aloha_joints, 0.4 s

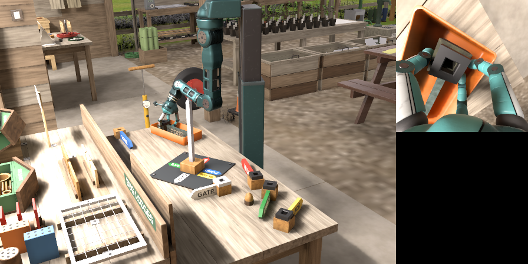R joints 50 -5 111 39 -94 90, 334 -196 38, 13 -17 -98, -74 -68 2, 55, tips 0 -67 153, 17 10 153, -17 10 153. Torso joints 636. Base. Camera 162 2054 892, 0 -93 -38, -100 2 -5
[0.871, -0.087, 1.934, 0.688, -1.645, 1.572, 0.37, 0.000, -0.067, 0.153, 0.017, 0.010, 0.153, -0.017, 0.010, 0.153, 0.636, 0.000, 0.000, 0.000]

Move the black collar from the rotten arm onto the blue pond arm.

[0.875, -0.095, 2.118, 0.691, -1.781, 1.652, 0.37, 0.000, -0.068, 0.153, 0.018, 0.010, 0.153, -0.017, 0.010, 0.153, 0.636, 0.000, 0.000, 0.000]
